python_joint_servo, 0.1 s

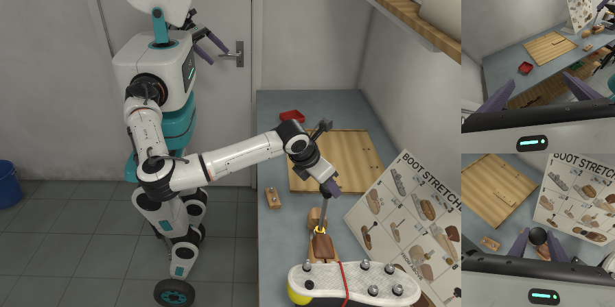R joints 73 70 -63 91 -89 68 -12, 578 -373 228, 48 28 -83, 51 -86 0, 46. L joints -40 27 108 144 -56 101 -20, 203 378 321, 74 -32 -59, -41 -91 -2, 128. Torso joints 391. Base. Camera 376 -1037 843, -8 79 -60, 100 7 -4
right.servo_j([1.266, 1.220, -1.093, 1.596, -1.555, 1.183, -0.204])
right.gripper.move(0.046)
left.servo_j([-0.700, 0.476, 1.889, 2.505, -0.983, 1.770, -0.348])
left.gripper.move(0.128)
torso.move(0.391)
base.move(0.000, 0.000, 0.000)

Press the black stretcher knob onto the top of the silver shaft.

right.servo_j([1.254, 1.223, -1.096, 1.598, -1.560, 1.170, -0.206])
right.gripper.move(0.036)
left.servo_j([-0.700, 0.476, 1.890, 2.505, -0.983, 1.770, -0.347])
